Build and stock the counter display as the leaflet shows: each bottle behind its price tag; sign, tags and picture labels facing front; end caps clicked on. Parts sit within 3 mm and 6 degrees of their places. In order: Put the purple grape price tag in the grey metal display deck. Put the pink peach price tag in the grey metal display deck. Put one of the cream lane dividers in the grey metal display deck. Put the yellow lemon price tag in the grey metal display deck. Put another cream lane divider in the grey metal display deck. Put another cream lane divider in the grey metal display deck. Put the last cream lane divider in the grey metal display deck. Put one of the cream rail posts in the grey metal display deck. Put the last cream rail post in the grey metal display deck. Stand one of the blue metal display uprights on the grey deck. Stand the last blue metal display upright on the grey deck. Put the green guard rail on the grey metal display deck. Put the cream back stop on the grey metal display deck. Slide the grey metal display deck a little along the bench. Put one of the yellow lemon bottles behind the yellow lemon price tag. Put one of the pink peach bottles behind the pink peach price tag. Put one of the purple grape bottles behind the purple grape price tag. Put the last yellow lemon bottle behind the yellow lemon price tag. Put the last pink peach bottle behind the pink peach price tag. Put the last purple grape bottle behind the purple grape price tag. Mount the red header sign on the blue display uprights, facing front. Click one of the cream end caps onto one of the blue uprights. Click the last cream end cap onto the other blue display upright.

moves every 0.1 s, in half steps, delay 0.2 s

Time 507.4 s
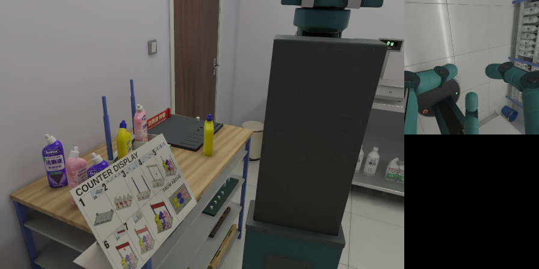C524 R620602591551585486544460420042t500470652i525515652m474515653e589573525

R496496493 B465498571
B462498579
R498500502 B459497582
B457497585
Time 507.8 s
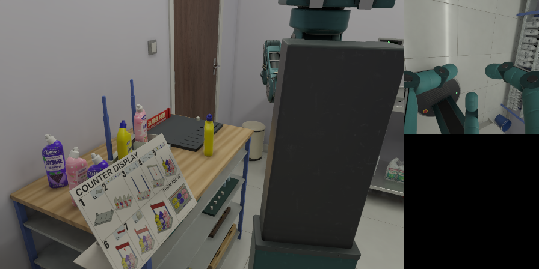C524 R590601582553585495557460428042t500470652i525515652m474515653e573573515

B458496585
B459496583
B461497577
B465497567
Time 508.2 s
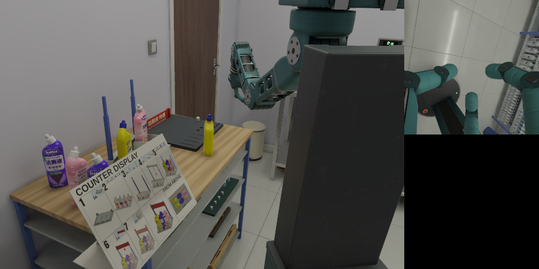C524 R553601566553585508572460443042t500470652i525515652m474515653e552573496

B470498559
R503504505 B475498549
R503502505 B481498535
R503502505 B488499523
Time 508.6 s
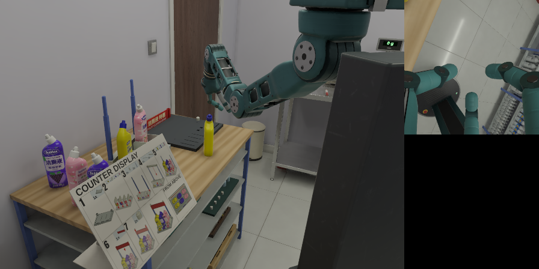C524 R527600546550585518581460457042t500470652i525515652m474515653e538573476

B495499509
R504502506 B502499507
B509499516
R499504504 B517499531
